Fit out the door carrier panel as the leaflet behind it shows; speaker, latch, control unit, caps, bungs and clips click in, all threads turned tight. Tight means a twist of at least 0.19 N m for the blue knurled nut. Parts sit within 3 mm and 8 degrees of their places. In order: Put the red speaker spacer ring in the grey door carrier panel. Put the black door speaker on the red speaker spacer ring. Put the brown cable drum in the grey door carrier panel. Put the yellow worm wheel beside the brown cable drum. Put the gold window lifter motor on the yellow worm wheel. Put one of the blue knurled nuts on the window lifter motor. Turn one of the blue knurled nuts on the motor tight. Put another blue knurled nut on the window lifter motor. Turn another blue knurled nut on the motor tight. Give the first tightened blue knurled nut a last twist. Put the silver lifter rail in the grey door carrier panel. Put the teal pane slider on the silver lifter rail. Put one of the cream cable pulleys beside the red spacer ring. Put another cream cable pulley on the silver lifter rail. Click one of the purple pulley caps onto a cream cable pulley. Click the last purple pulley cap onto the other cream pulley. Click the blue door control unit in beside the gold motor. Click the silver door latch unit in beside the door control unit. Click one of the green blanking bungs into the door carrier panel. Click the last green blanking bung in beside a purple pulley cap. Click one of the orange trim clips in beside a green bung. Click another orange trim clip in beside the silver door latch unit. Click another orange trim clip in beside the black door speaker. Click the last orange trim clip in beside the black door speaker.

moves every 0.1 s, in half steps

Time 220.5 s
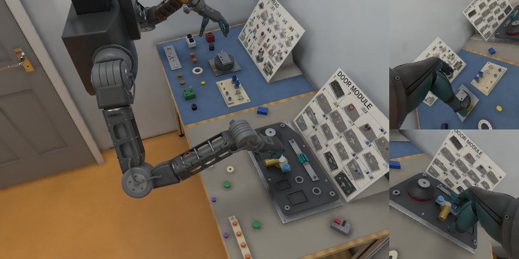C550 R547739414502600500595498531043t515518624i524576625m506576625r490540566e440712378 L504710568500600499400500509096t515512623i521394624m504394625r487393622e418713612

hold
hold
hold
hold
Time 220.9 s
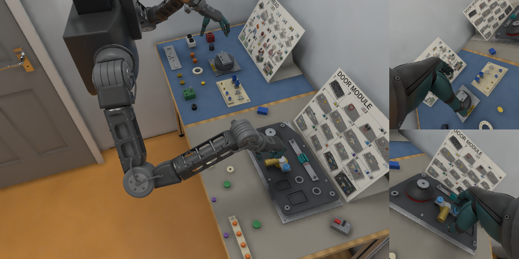C550 R548739414502600500595498531043t515518624i524576625m506576625r490540566e441712378 L505710568500600499400500509096t515512623i521394624m504394625r487393622e419713612

hold
hold
hold
hold
R478512505t500501500m500499500
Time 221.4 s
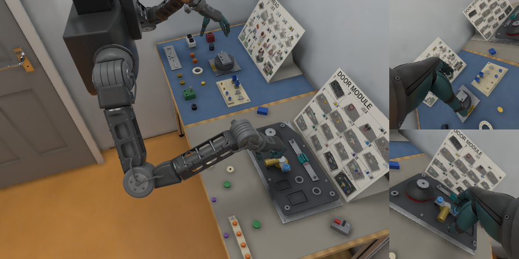C550 R547739414502600500595498531043t515518624i524576625m506576625r490540566e441712378 L505710568500600499400500509096t515512623i521394624m504394625r487393622e419713612

R453524511t500506499i500497500m500497499
R423540519500502502500t500501500i501500500m501500500
R409546521t500506499i500497499m500497499
R405552524500502504500t500498500i500501500m500501500
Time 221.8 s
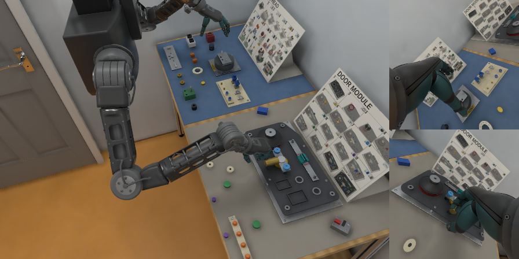C550 R534746417502600500595499530039t515521624i524574625m506574625r490540566e428713377 L505710568500600499400500509096t515512623i521394624m504394625r487393622e419713612

R407556523
R415564521502502502500i500501501m500501501
R427570518502502502500
R451568513
